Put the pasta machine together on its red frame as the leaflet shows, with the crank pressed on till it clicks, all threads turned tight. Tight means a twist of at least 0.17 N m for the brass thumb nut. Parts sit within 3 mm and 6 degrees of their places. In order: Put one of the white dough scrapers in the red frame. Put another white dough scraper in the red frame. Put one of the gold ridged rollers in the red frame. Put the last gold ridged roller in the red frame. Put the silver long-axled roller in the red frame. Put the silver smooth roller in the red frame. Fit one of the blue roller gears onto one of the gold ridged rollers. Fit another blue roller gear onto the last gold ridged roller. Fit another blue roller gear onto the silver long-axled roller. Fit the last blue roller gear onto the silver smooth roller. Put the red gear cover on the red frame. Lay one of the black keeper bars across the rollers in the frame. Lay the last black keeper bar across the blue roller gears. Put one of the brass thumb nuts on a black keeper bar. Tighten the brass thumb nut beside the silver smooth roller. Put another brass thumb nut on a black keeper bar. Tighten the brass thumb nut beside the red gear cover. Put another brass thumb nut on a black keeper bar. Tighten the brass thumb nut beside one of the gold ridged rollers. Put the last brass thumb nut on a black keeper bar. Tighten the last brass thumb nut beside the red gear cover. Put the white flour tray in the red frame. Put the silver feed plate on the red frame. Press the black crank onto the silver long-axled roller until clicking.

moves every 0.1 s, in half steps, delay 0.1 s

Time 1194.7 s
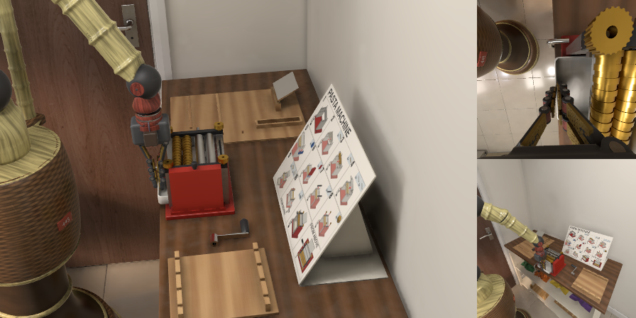C531 R439742629501600501600499510002e368595648

hold
hold
hold
R498498500500500500510
R498498500500500500508
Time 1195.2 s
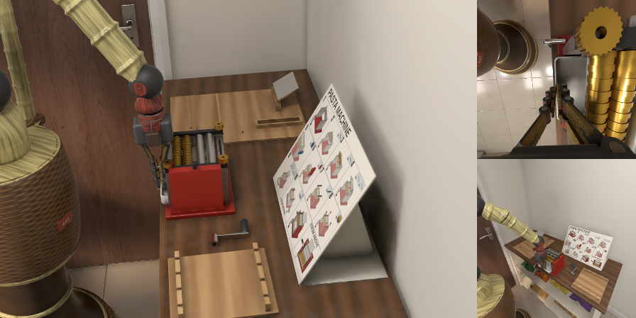C531 R440742629502600501600498510002e369596647

hold
hold
hold
hold
R500498498500500492500
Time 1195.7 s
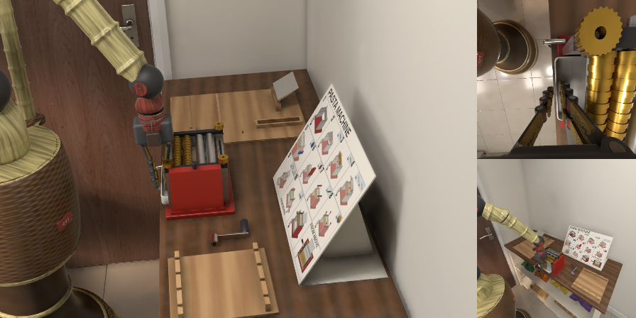C531 R440742629501600501600499510014e369596647

R506496499503500478500
R510494502504500466500
R514492503504500462500
R514490501502500462500
R513490499504500464500
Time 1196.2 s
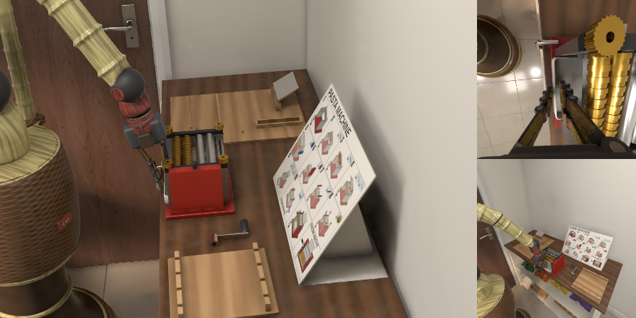C531 R443742630524597503597476509014e362595648

R509492498502500474500
R507496497501500486500
R506496499
R504498501
R498496500
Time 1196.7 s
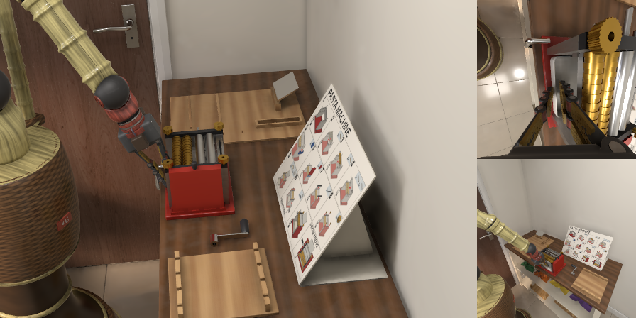C531 R446741629539592504592461509014e353598650

R494494501
R488484499
R484470498
R478452497
R470436497
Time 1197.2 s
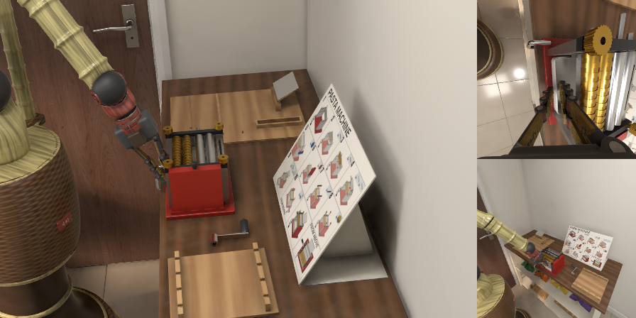C531 R444737629539592504592461509014e351596651

R464420496
R458406495
R458406495
R462418496
R474444496
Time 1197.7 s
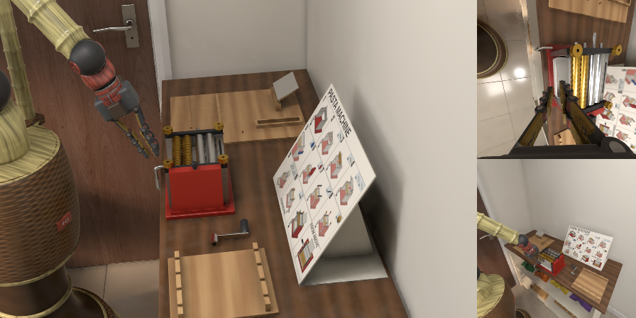C531 R434716629540592504591460509014e333588657

R488472497
hold
hold
hold
R502470509496490501540
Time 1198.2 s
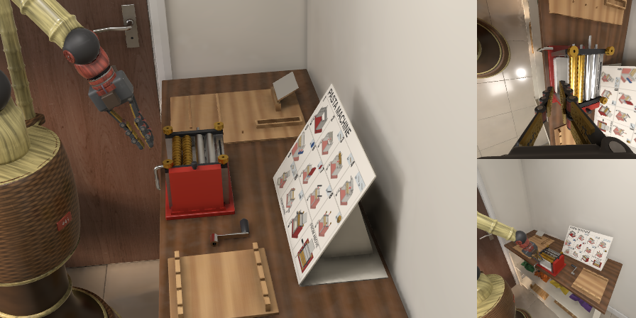C531 R433711628539592504592461509014e327586660

R513448523492480500540
R536446549488470499540
R552468571487466501540
R567490587487466501540
R570504592490466500540
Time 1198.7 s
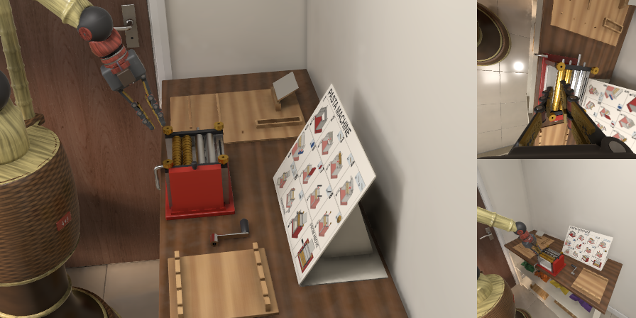C531 R441702640537593504587464532019e327585659

R569510593490468500540
R570510592490468498540
R569510593490470498540
R569512593492470498540
R569512593492470498540
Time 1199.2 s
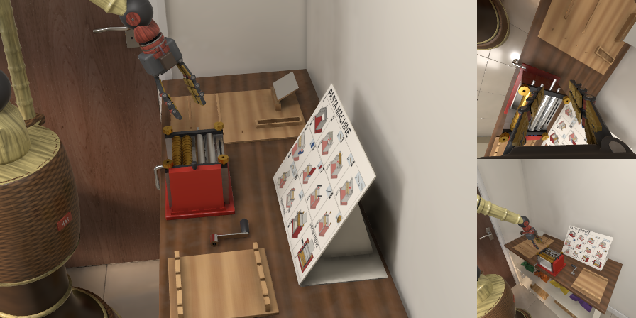C531 R460706664535593504575469558062e343585659

R570512592490468498540
R568512591490468498540
R568512591490470498540
R570512592490470498539
R569512593492470498500
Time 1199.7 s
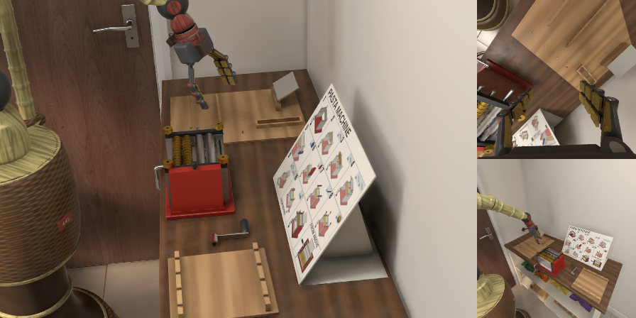C531 R478710688534594504557476579106e363590665

R569512593492470500500
R570512592490470500500
R570512592490468498500
R568514591490468498500
R570512592490470498500
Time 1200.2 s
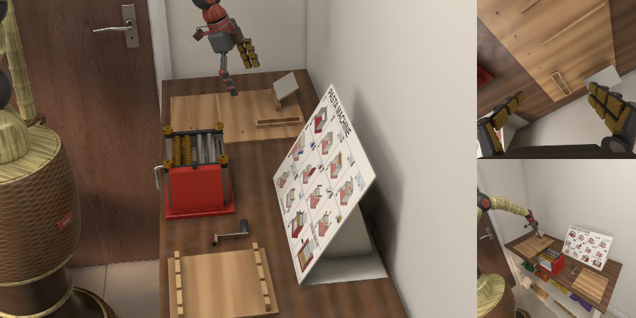C531 R496714712532595504533485593132e383599677

R570512592490470498500
R570512592492470498500
R568512589492470498500
R568514589490470498500
R565518586490470498500
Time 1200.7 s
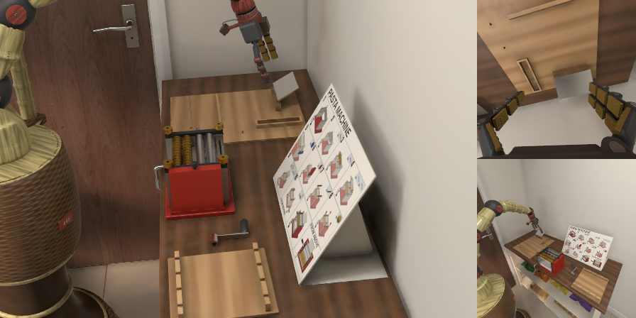C531 R513718734531595503510494599132e401614690

R551530565492474498500
R534540538495480497500
R517534514
R506518501
hold
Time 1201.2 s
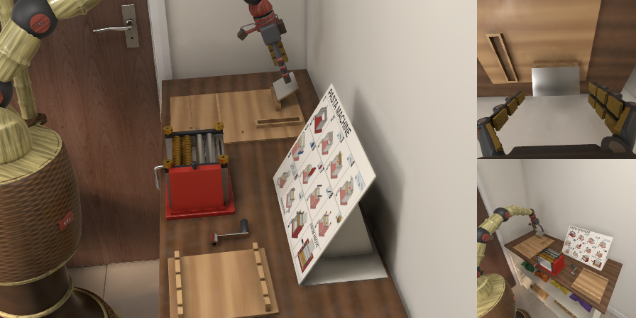C531 R525727749530595502490501599132e412630700

hold
R498498500
hold
hold
hold
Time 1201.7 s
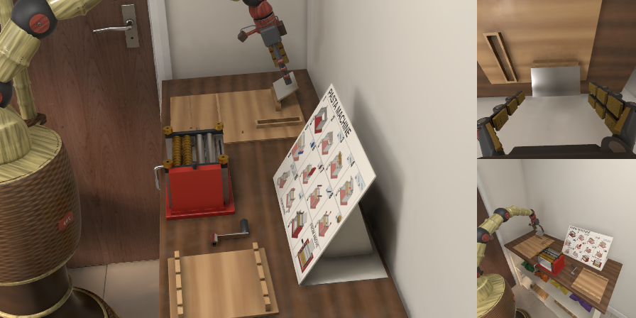C531 R525727748531595503490501600132e413631700

hold
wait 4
R500514498
R504530499500498502500
R506540499
R508530500
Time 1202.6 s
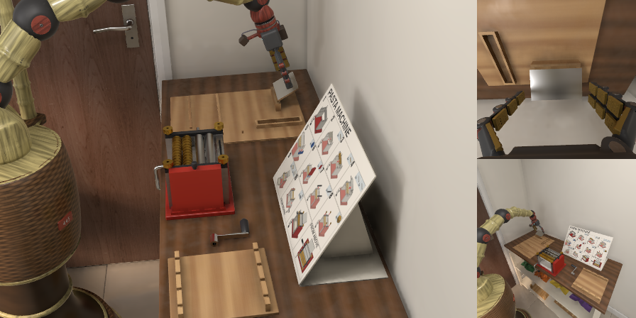C531 R526732748530595503489501599132e414633700

R504518499
R500506498
R498500498
hold
hold
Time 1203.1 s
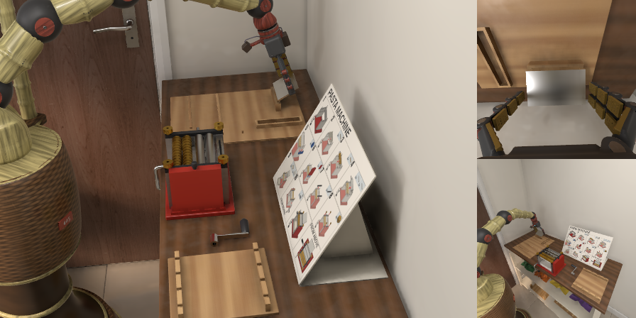C531 R528736748530595503489501599132e416637701

hold
R496496499500500498479
hold
hold
hold
hold
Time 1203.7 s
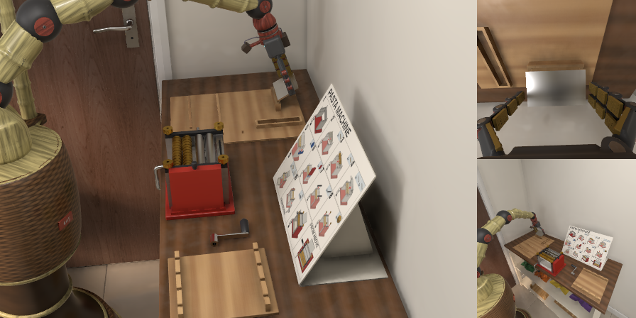C531 R528737748531595503489501599131e416637701

hold
hold
hold
hold
hold
